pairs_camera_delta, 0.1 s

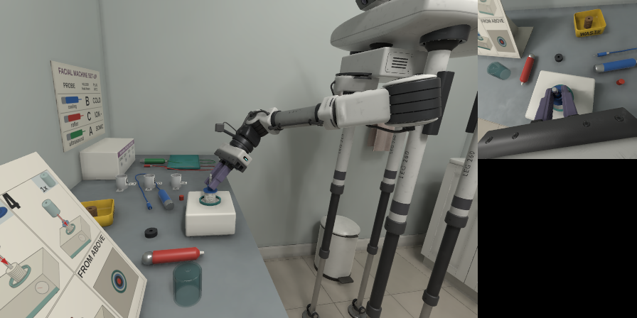R -77 68 656, -61 78 -16, -54 -26 80, 17. Base. Camera 367, 5 -96 -26

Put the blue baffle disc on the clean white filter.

grip=+40 | base forward=+0 left=+0 turn_left=+0.0
